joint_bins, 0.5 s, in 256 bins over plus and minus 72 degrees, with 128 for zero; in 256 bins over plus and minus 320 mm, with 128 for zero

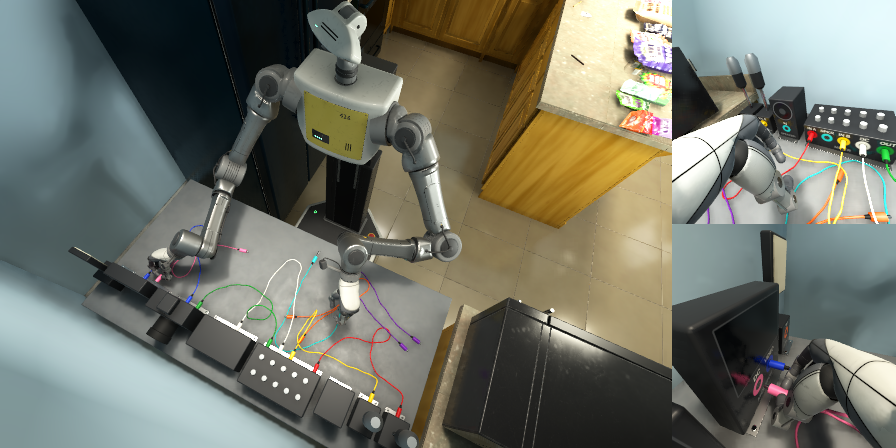R joints 28 23 -22 72 -12 -80 125, 741 -402 46, 51 5 -86, 0 -100 -5, 0, tips 18 40 122, 19 62 123, 7 49 67, -11 46 60. L joints 25 43 -42 125 8 -95 108, 600 239 164, 26 -27 -93, -71 -71 0, 10, tips 17 -32 122, 18 -70 123, 7 -47 80, -11 -43 71. Torso joints 826. Base. Camera 839 316 1229, -44 -17 -88, -43 90 4

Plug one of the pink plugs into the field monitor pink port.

130 129 128 127 133 126 120 0 128 128 128 128 128 128 128 128 128 128 128 128 128 128 128 128 128 128 128 24 128 128 128 128 128 128 128 128 128 128 128 128 128 128 128 128
